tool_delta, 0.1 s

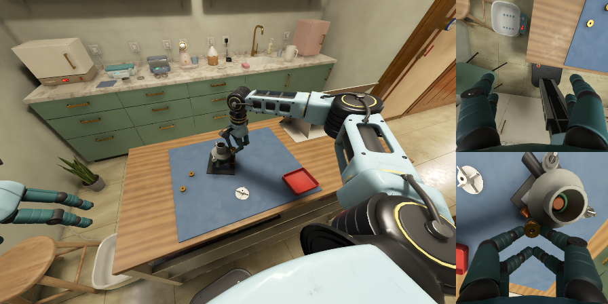R 38 468 476, 0 100 0, -68 -1 73, 18, tips 18 -17 130, 19 18 131, -19 7 127, -19 -5 127. L -329 289 81, 0 100 0, 88 0 47, 112, tips 19 66 131, 19 -66 131, -19 -66 131, -19 66 131. Base. Head -28 47. Camera 584, 0 73 69, 100 0 0

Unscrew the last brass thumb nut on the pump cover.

R501501500500500492485t500511496i500481492m500493496r500507496 L499500500 B500500500 E501500
